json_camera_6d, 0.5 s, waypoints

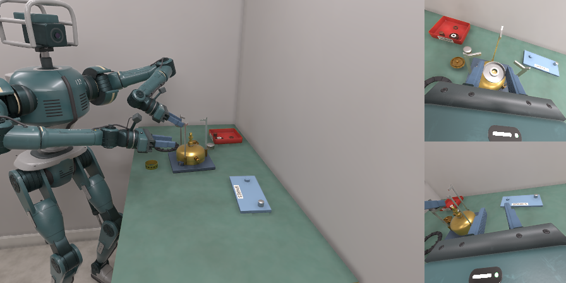R -154 1 993, 90 8 44, 38 37 -85, 40. L -144 -85 1204, 80 43 42, 26 38 -89, 48. Base. Camera 590, 4 -92 -38
{"right": {"position": [-0.154, 0.001, 0.993], "rotation": [0.225, -0.927, -0.301, 0.384, 0.368, -0.847], "gripper": 0.040}, "left": {"position": [-0.144, -0.085, 1.204], "rotation": [0.541, -0.819, -0.190, 0.258, 0.377, -0.889], "gripper": 0.048}, "base": [0.000, 0.000, 0.000]}

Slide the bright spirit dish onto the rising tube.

{"right": {"position": [-0.154, 0.001, 0.993], "rotation": [0.226, -0.927, -0.300, 0.384, 0.368, -0.847], "gripper": 0.040}, "left": {"position": [-0.100, -0.060, 1.227], "rotation": [0.546, -0.817, -0.188, 0.257, 0.376, -0.890], "gripper": 0.038}, "base": [0.000, 0.000, 0.000]}
